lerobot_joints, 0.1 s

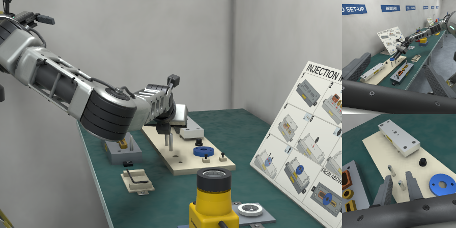R joints 43 63 -61 115 -109 31 -6, 477 -148 78, 52 63 -57, 77 -64 0, 28. L joints -13 39 60 128 -41 90 -58, 253 289 318, 34 -94 -7, -89 -29 -35, 110. Torso joints 376. Base. Camera -229 -1406 471, 48 85 -24, 87 -49 0
{"right_j1.pos": 43.3, "right_j2.pos": 62.7, "right_j3.pos": -61.1, "right_j4.pos": 114.7, "right_j5.pos": -109.0, "right_j6.pos": 30.8, "right_j7.pos": -5.5, "right_grip.pos": 25, "left_j1.pos": -13.0, "left_j2.pos": 38.5, "left_j3.pos": 60.2, "left_j4.pos": 127.8, "left_j5.pos": -41.4, "left_j6.pos": 90.2, "left_j7.pos": -57.8, "left_grip.pos": 100, "t1.pos": 376.5, "forward.pos": 0.0, "left.pos": 0.0, "turn_left.pos": 0.0}

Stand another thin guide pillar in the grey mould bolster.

{"right_j1.pos": 41.7, "right_j2.pos": 61.8, "right_j3.pos": -61.8, "right_j4.pos": 113.2, "right_j5.pos": -109.9, "right_j6.pos": 29.0, "right_j7.pos": -6.7, "right_grip.pos": 25, "left_j1.pos": -13.0, "left_j2.pos": 38.5, "left_j3.pos": 60.2, "left_j4.pos": 127.8, "left_j5.pos": -41.3, "left_j6.pos": 90.2, "left_j7.pos": -57.8, "left_grip.pos": 100, "t1.pos": 376.5, "forward.pos": 0.0, "left.pos": 0.0, "turn_left.pos": 0.0}
